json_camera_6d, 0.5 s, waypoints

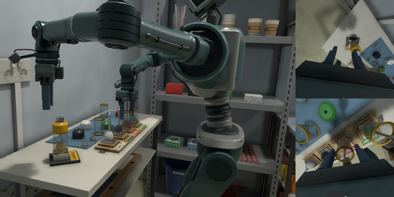R -99 78 1124, -4 98 18, 59 -12 80, 62. L -303 16 723, -5 98 18, -24 -18 95, 47. Base. Camera 369, 5 -98 -18
{"right": {"position": [-0.099, 0.078, 1.124], "rotation": [-0.808, -0.136, 0.574, 0.588, -0.121, 0.800], "gripper": 0.062}, "left": {"position": [-0.303, 0.016, 0.723], "rotation": [-0.969, -0.008, -0.245, -0.240, -0.184, 0.953], "gripper": 0.047}, "base": [0.000, 0.000, 0.000]}

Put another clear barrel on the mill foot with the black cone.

{"right": {"position": [-0.125, 0.062, 1.138], "rotation": [-0.813, -0.135, 0.566, 0.580, -0.123, 0.805], "gripper": 0.063}, "left": {"position": [-0.303, 0.015, 0.723], "rotation": [-0.969, -0.008, -0.245, -0.240, -0.184, 0.953], "gripper": 0.047}, "base": [0.000, 0.000, 0.000]}
